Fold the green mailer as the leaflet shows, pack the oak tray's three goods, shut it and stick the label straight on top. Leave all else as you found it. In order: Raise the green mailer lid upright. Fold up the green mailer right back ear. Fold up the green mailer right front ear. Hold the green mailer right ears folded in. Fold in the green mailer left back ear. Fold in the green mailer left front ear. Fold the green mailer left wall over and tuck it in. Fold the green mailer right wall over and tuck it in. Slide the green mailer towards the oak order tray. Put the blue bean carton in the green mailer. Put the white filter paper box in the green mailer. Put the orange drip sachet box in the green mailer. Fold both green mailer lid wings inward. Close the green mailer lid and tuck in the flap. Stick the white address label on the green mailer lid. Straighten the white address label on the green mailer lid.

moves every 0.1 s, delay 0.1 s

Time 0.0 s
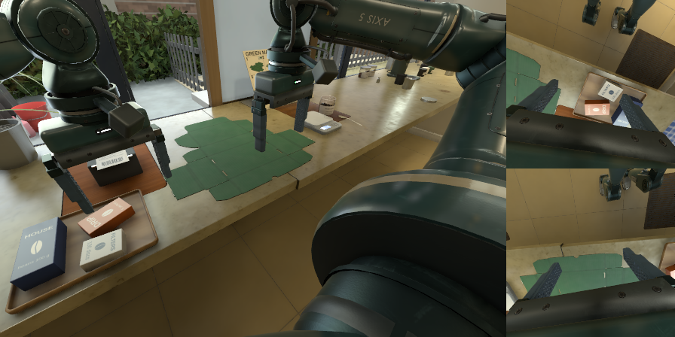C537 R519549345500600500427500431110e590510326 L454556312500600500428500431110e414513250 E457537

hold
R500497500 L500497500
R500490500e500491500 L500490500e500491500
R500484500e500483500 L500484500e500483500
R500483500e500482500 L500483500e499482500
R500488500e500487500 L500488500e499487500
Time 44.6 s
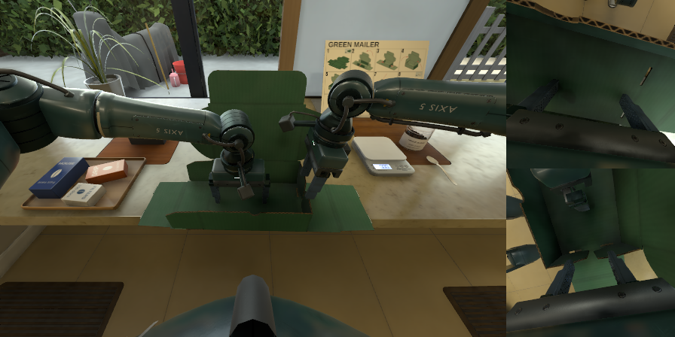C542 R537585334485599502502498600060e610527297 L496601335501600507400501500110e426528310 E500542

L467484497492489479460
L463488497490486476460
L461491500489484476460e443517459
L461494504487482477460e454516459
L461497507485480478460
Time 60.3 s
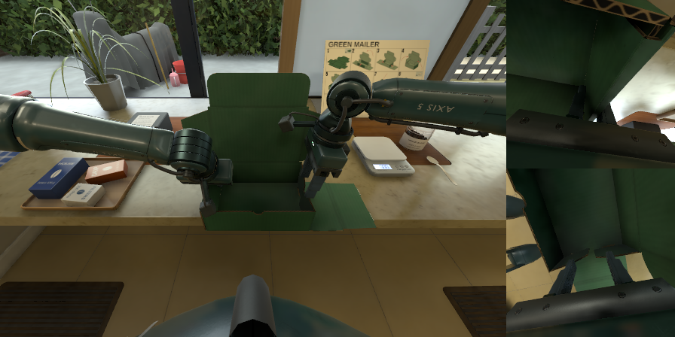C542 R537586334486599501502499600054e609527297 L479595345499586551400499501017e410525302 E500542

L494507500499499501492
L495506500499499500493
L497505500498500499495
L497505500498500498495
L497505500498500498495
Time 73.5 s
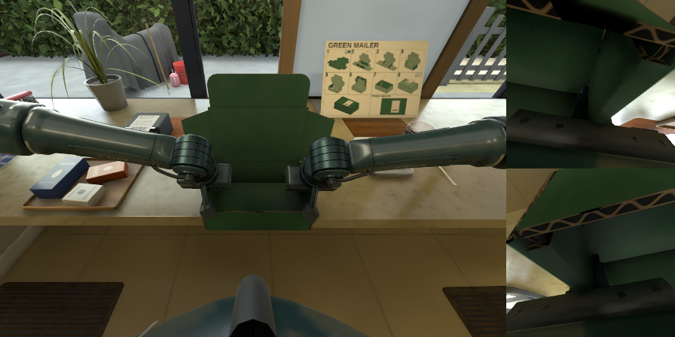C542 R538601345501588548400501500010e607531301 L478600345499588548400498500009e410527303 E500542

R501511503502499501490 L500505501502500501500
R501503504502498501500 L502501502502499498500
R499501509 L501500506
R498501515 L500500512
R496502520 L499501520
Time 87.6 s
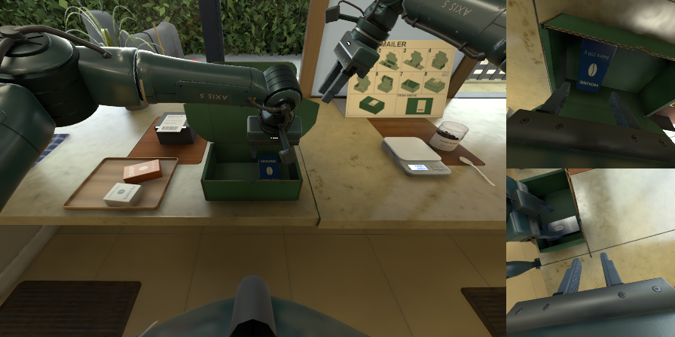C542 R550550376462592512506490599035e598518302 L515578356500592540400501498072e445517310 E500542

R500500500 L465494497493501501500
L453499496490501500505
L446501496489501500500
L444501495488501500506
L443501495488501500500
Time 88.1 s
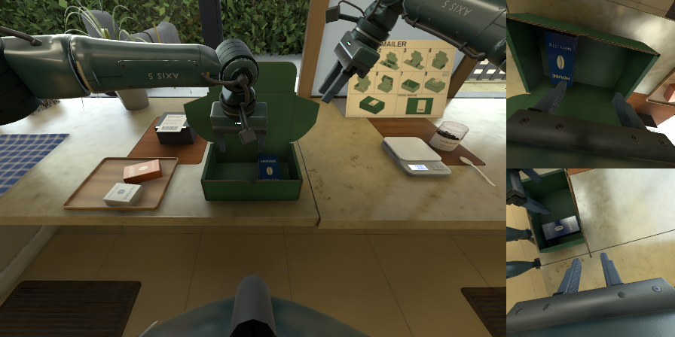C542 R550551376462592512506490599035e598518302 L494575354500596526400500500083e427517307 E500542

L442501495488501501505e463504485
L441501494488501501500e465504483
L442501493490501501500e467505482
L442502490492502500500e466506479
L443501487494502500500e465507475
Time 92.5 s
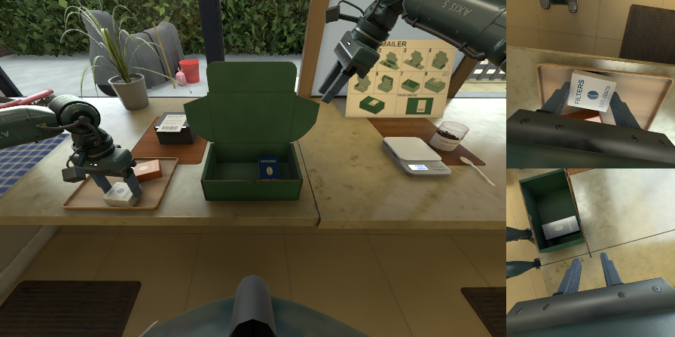C542 R550551376462592512506490599035e598518302 L421594337500600499401500511069e382531274 E500542

L518470507500499500497
L531481512500498500500
L542487516500497500500
L550490518500497500500
L555491520500497500500e537488535
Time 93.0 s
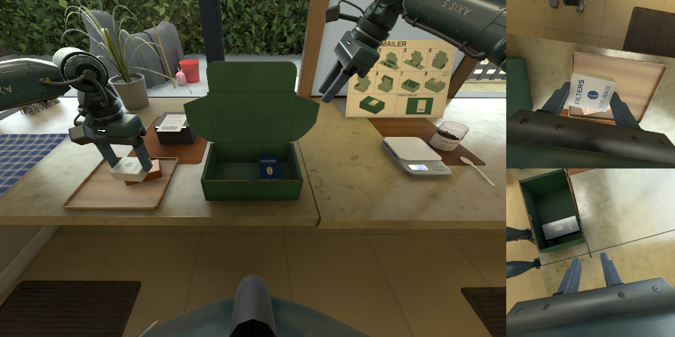C542 R550550376462592512506490599035e598518302 L434579342500600499400500508069e389525283 E500542

L557494519500497500500e541489533
L557496517501497500500e543492530
L558498515501497500500
L558499514500497500500
L555501512500498500500
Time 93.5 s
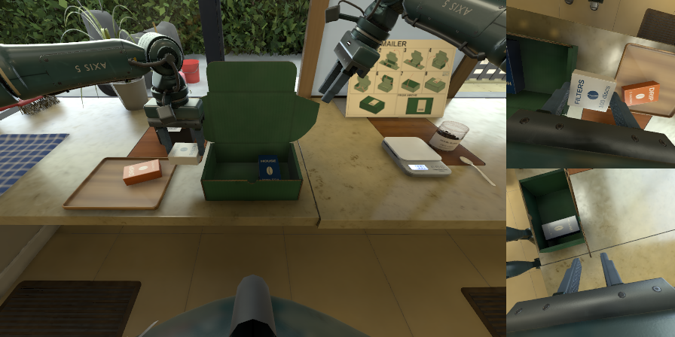C542 R550550376462592512506490599035e598518302 L466575352500600499400500502069e412520301 E500542

L551502510501498499500
L541501508501498499500
L530501506
L516500504
hold
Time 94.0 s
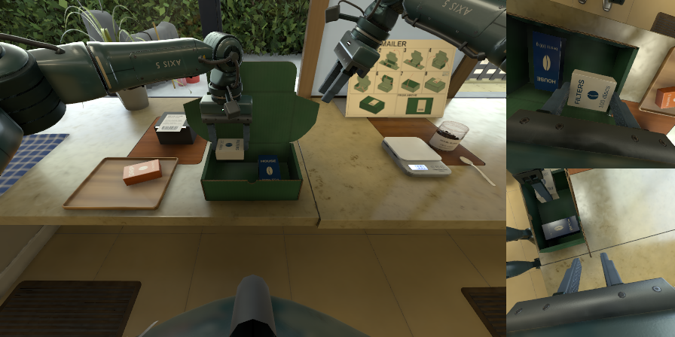C542 R550550376462592512506490599035e597518302 L491576358500600499400500498069e434521310 E500542

L500500500
hold
L500502500
L500512501
L500524501
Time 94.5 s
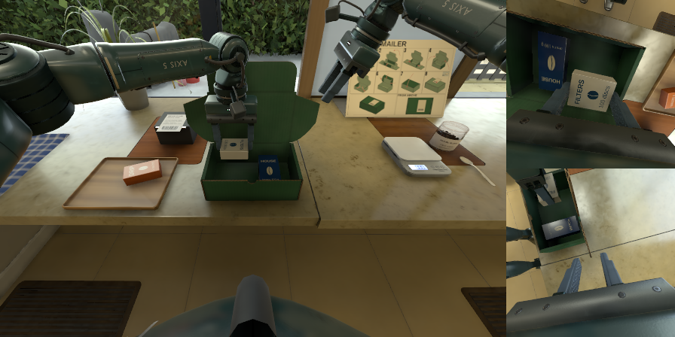C542 R550550376462592512506490599035e598518302 L492576358500600500400500499069e435521310 E500542

L500529500
L500527500
L500524500e502507502
L501521501e502506501
L501518501
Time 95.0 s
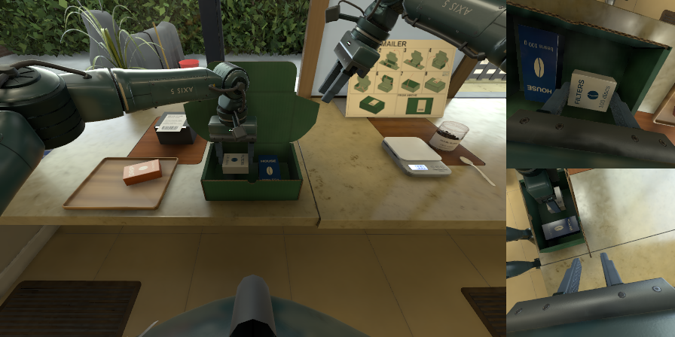C542 R550550376462592512506490599035e598518302 L492590359500600499400500498069e435528311 E500542

L500515501
L499513502
L499511501500500500513
L500506501
hold
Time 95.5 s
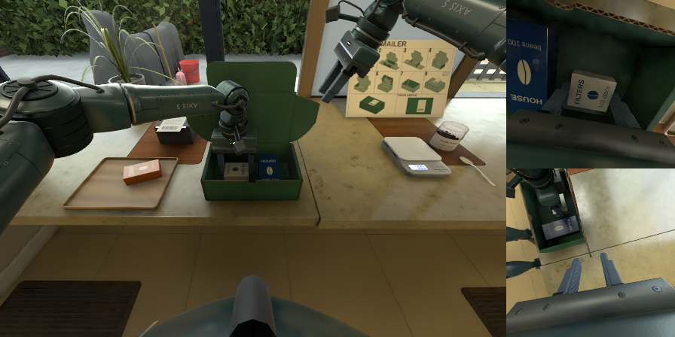C542 R550550376462592512506490599035e598518302 L492599359500600499400500499071e436532312 E500542

hold
hold
L500500500
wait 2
L500473499
L499448497
L497448496500499500500
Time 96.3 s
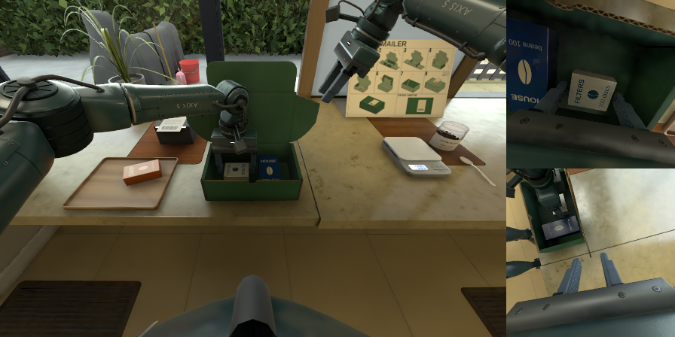C542 R550550376462592512506490599035e598518302 L492594359500600499400500498082e436530311 E500542

L495461496500496500500
L485476496500490501500
L474488495500483501500
L459495492500473500500
L447498490500465500500
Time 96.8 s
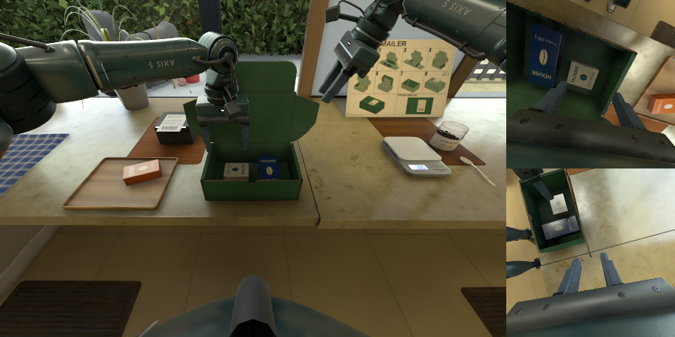C542 R550550376462592512506490599035e597518302 L485575357500600500401500483082e429520308 E500542

L442499491500461500500e455493479
L443501494499459500500
L447501498499457500500
L451502502500457501500
L453502506500457501500
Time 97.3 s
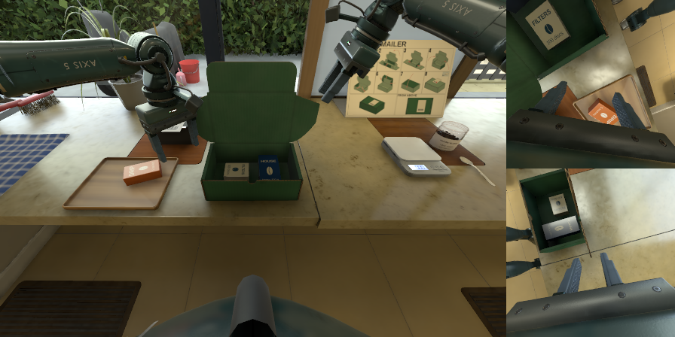C542 R550550376462592512506490599035e598518302 L455575353501600499439500420082e406518297 E500542

L457502508500458501500
L458503510500457501500e489500491
L460505510500459501500e491500492
L467509508500466501500
L476515506500474500500
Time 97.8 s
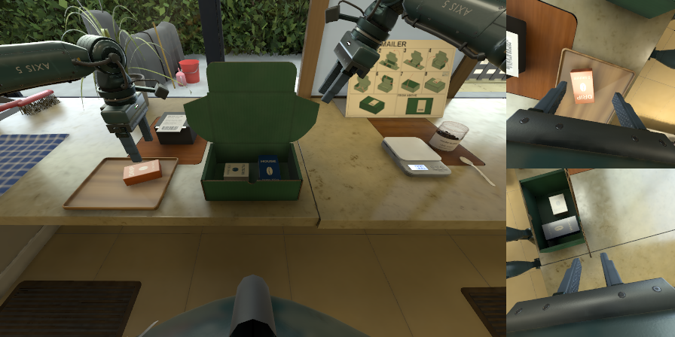C542 R550551376462592512506490599035e598518302 L431577357500600499517499401082e397519291 E500542

L487522504500486500500
L495525501500495501500
L500516500
hold
hold
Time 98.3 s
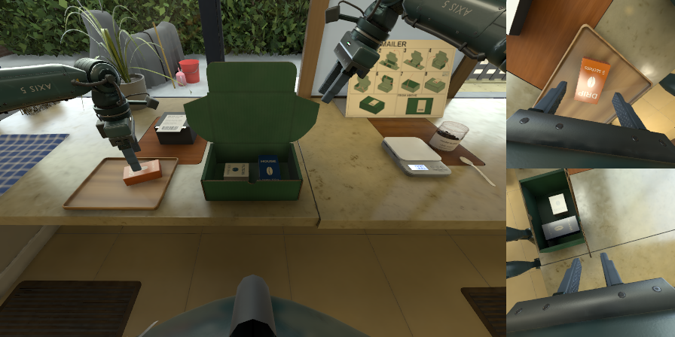C542 R550551376462592512506490599035e598518302 L424587358500600499542499409082e396524290 E500542

hold
L500509501500501500500
L501517501500502500497
L501519500
L501517500501501500497
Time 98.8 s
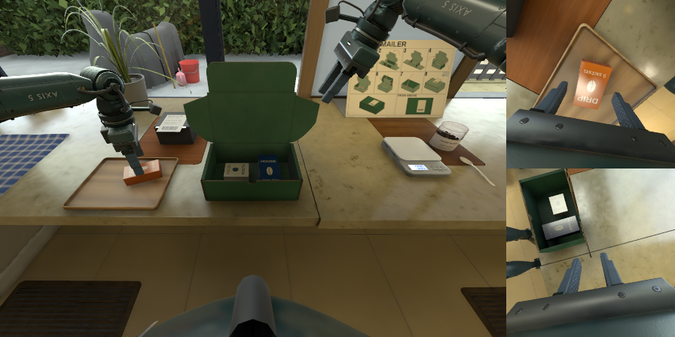C542 R550551376462592512506490599035e598518302 L424592359500600499540499408079e396525291 E500542

L500515500
L500513500500500499497
L500508500
L500503500500500500497
hold
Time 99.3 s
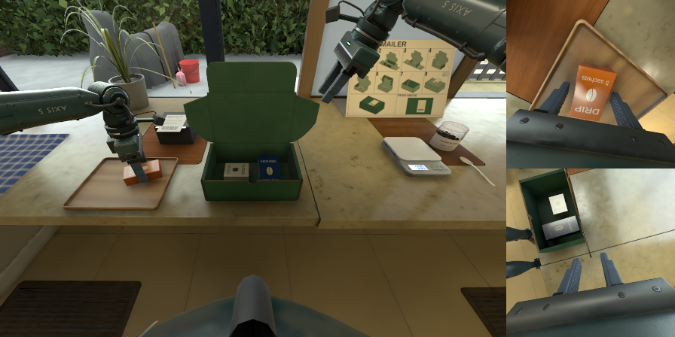C542 R550551376462592512506490599035e598518302 L424599359500600499539499408070e396529292 E500542

L500499500500500500497
hold
L500500500500500500497
hold
L500500500500500500497
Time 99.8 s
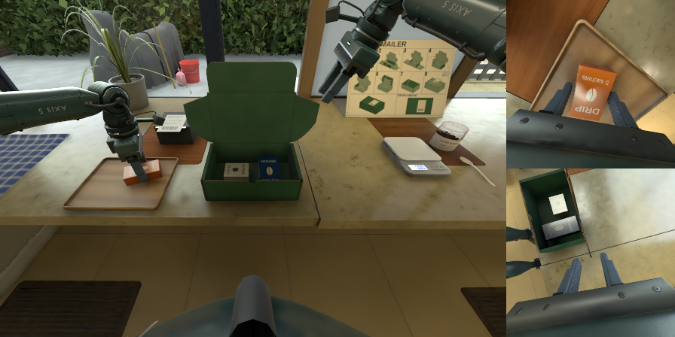C542 R550551376462592512506490599035e598518302 L424598359500600499539499408064e396528292 E500542

hold
L500500500500500500497
hold
L500500500500500500497
hold
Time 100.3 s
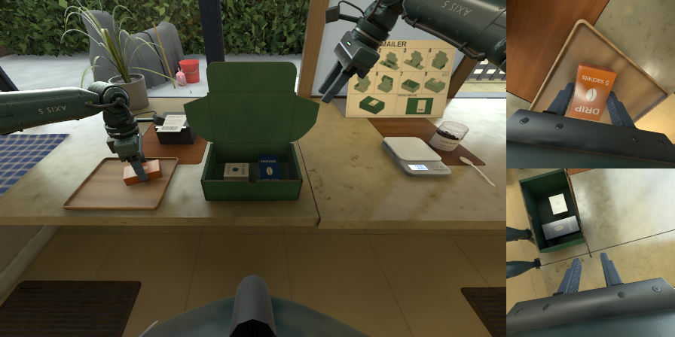C542 R550551376462592512506490599035e598518302 L424598359500600499539499408055e396529292 E500542

L500500500500500500497
hold
L500500500500500500497
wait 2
L501478500
L502459500500502500500e501480496
L507459498500507500500
L514470496500514500500
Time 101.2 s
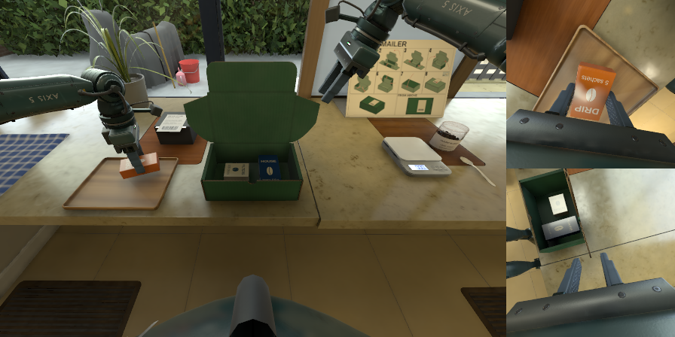C542 R550551376462592512506490599035e598518302 L425589359500600500538499408054e396524291 E500542

L524479495500524500500
L531486493500532500500
L535490491499537500500
L537493490499539500500
L540494492500539499500
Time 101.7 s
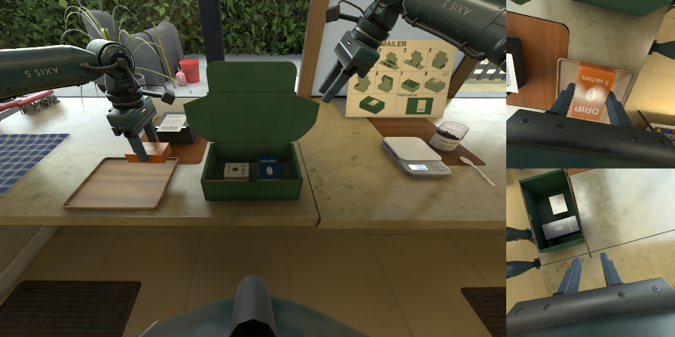C542 R550550376462592512506490599035e598518302 L439578355500600500489500401054e399520292 E500542

L541495494500538499500e518495512
L545496497499539500500
L548497500500539500500
L551499504500538499500
L552500508499536499500
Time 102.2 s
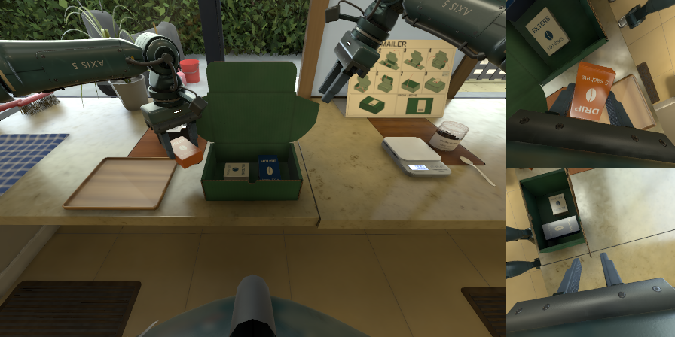C542 R550550376462592512506490599035e597518302 L463575353500600500424499435054e411518300 E500542

L550501509499534499500
L545501509500530499500
L536501507501524499500
L527501505501518500500
L515500503500510500500
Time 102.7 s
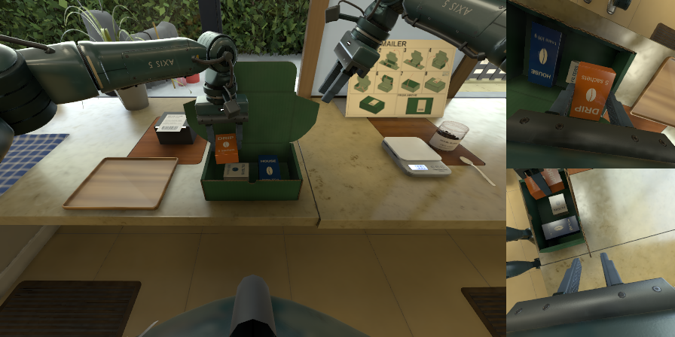C542 R550550376462592512506490599035e597518302 L488576357500600499401500490054e432521309 E500542

hold
hold
hold
hold
hold
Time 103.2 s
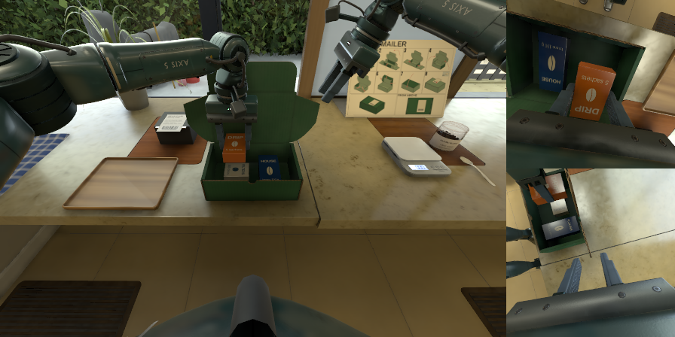C542 R550550376462592512506490599035e598518302 L492576358500600499400500499054e436522310 E500542

L500512500e499502500
L500523500
L500525501
L500521501
L500518501
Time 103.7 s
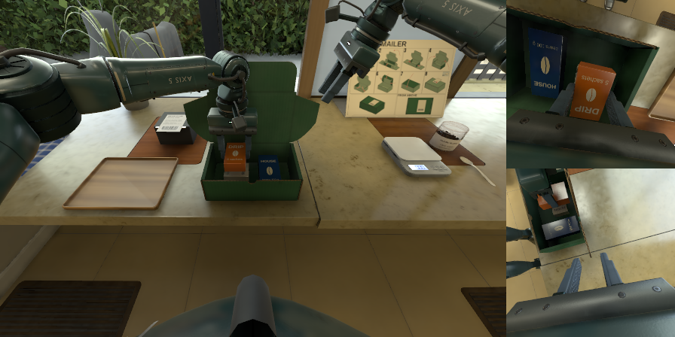C542 R550551376462592512506490599035e598518302 L492585359500600499400500498054e435524310 E500542

L500516501
L500513502
L500511502500500500513
L500506501
L500502500
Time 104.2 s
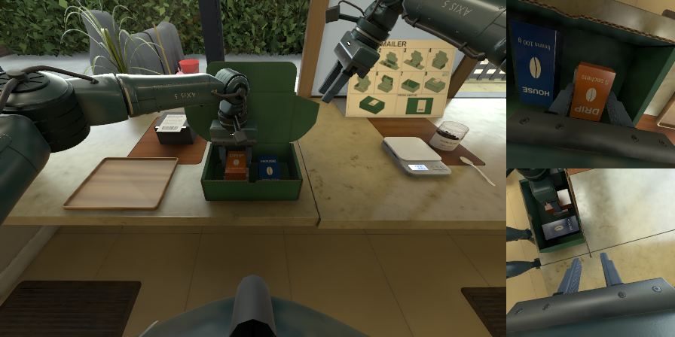C542 R550550376462592512506490599035e598518302 L492592359500600499400500498060e436529311 E500542

hold
hold
hold
L500477498
L498455497500498499497
L491453495500493498500
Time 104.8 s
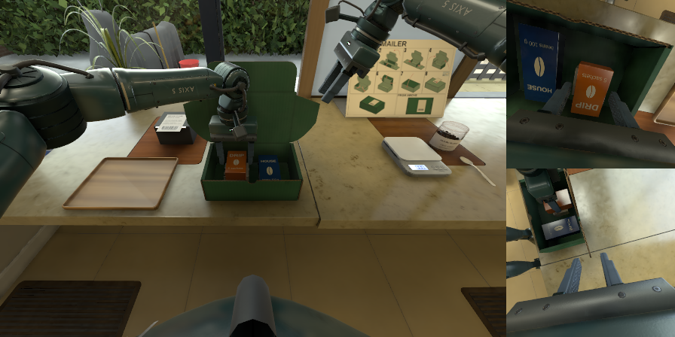C542 R550551376462592512506490599035e598518302 L492586359501600499400500498067e436527311 E500542

L484463494498487496500
L473470494497478493497
L465473494496470491500e459488484
L460474493495466491497
L459474493495466490500
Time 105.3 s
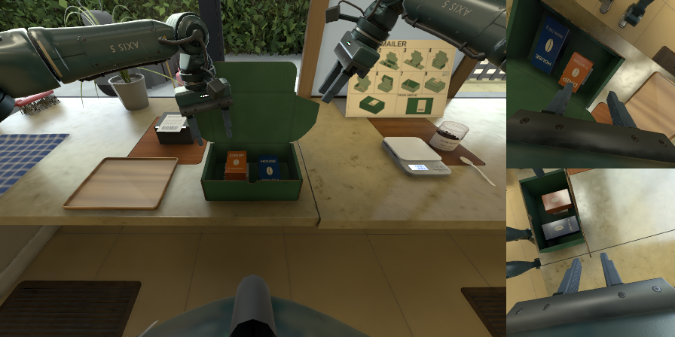C542 R550551376462592512506490599035e598518302 L479567355513599498409511459058e421518305 E500542

L460475494496466490497
L461476495496466490500
L467479499495470491497
L474483506495474493500
L484488517495477494497
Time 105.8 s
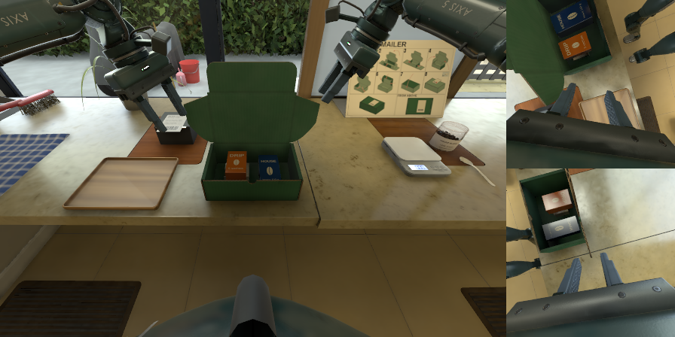C542 R550550376462592512506490599035e598518302 L458554353532595503453519414052e400517292 E500542

L491492527495479495500
L498496537494480495497e522497516
L502498541494481495500e530497521
L503498537495483495497
L502498530496487496500
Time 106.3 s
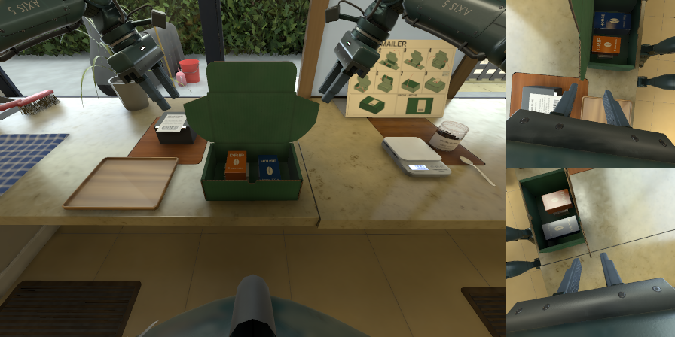C542 R550550376462592512506490599035e598518302 L455550371540591507492511401043e407516297 E500542

L501499516498493498497
L501500505500498500500
L500500501501500501497
hold
R500501500 L501501500500501500497
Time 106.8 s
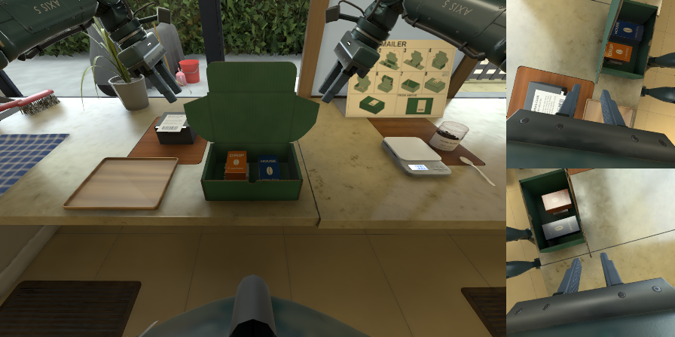C542 R550550376462592512506490599035e598518302 L455550377541591508502508400037e414516302 E500542

R498504500500499500500 L503506500501502500500
R496508501501498500494 L505512500501503500495
R494509501501498500500 L505515500501502500500
R495509500501498500490 L506515499501501500494
R495510499 L506514499
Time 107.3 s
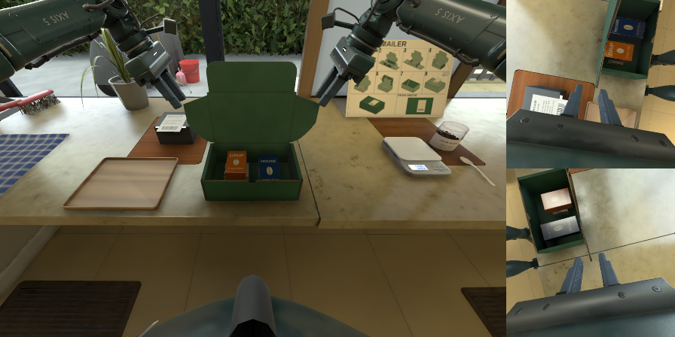C542 R548554376461591512504489599025e598519302 L457555377542591508498510401025e414518302 E500542

R496510500500500500493 L506514499500500500493
R496510500 L507515499
R496509500 L506514500
R498506500 L503508500
L501502500
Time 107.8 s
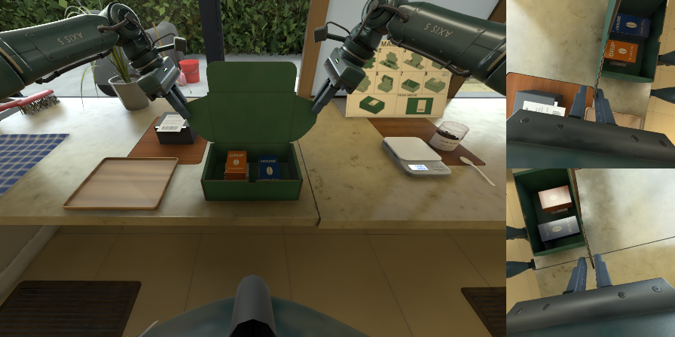C542 R546559376462592512503488599016e598522303 L460562376541591508498510401016e412522302 E500542

hold
R500500500500500500484 L500500500500500500484
hold
hold
hold
hold
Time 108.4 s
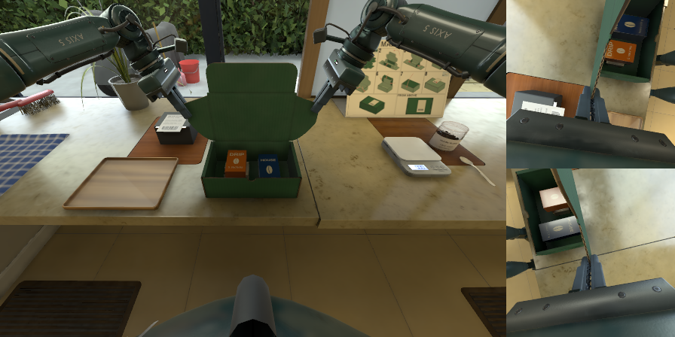C542 R546559376462592512503489599003e598522303 L461562376541591508498510401003e412522302 E500542

hold
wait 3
R500499500
R500498500
hold
hold
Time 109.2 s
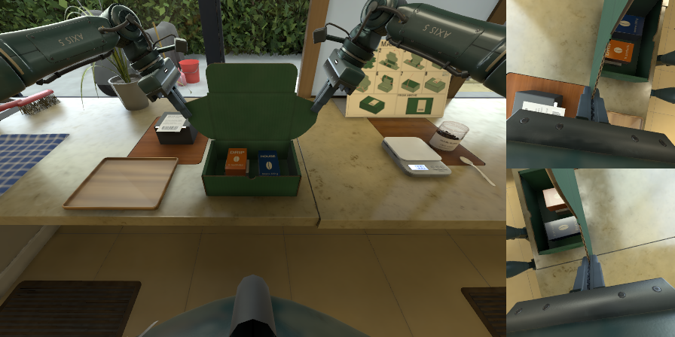C542 R546559376462592511503489599002e598522303 L461562376542591508498510401002e412522302 E500542

R500499500
hold
R500499499501502500500 L500500499500498500500
R499499494501511502500 L501500494500489500500
R498500488500521503500e523494484 L502500488500479499500
R497499484500525503500 L504500484500474498500
R495499485500525503500 L504500483499474497500
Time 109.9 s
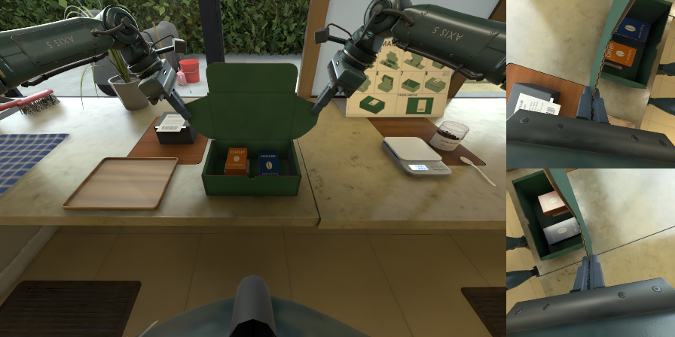C542 R546559374462591518520489597002e603521299 L461563374541590516515510402002e406521298 E500542

R494501486500526503500 L505501485499474498500e485488484
R493501487500526503500 L507501486499474498500e490486486
R492501487500526503500 L508500486500474498500e495485489
R491502488500526503500 L509501487500473498500
R491502488500525503500 L510501488499474498500
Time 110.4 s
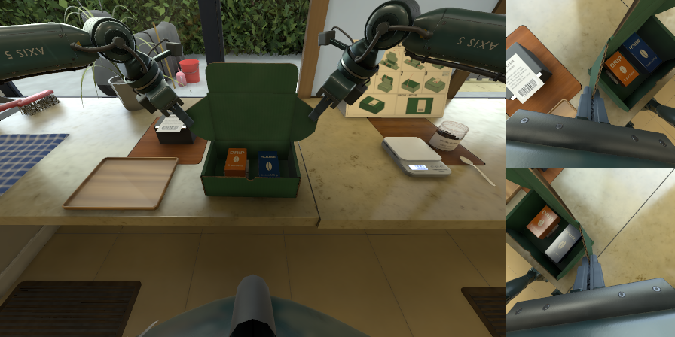C542 R543559366471589535565491575002e610516293 L464563366533588535562508422002e398514289 E500542

R490503488500525504500 L511502489499474498500
R489504489502525504500 L512502489501473498500
R489504490503525504500e491488502 L512503490502474497500
R488505490505524505500e489488503 L512503491504475497500
R488507490507524505500e488490504 L513504492505475497500
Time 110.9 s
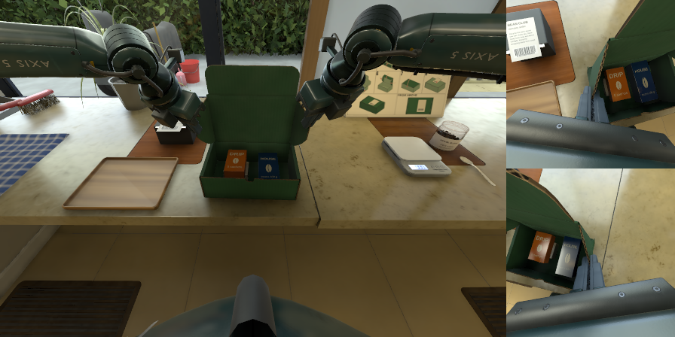C542 R538561360486586548593496535002e608510292 L470564359517585549592504462002e402506288 E500542

R489509490509523506500 L513506492507475496500
R490511489512520506500 L512508492509476496500
R494515488515512505500 L508512492514483496500e520494510
R498518488518505503500 L505515491518490498500
R500518489517500501500 L501516491518496500500
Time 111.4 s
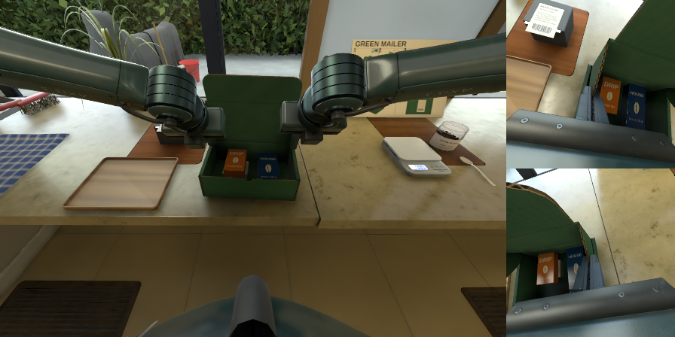C542 R532565354500572569600502498002e601507295 L477568355499573569600498503002e412501293 E500542

R501516492514497500500 L499515493516501502500
R502514494511496500500 L498513495514503503500
R502512495509497500500 L498511497512504504500e506510508
R501507497504498500500 L499507499507502503500
R500503499
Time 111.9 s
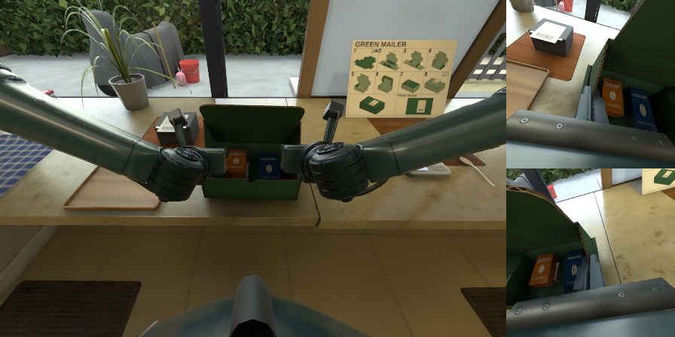C542 R533573349499548588600500502002e601514299 L476576350499548588600499501002e415507298 E500542

hold
hold
R501502499498499501510
R501502499498498501516
Re502497497
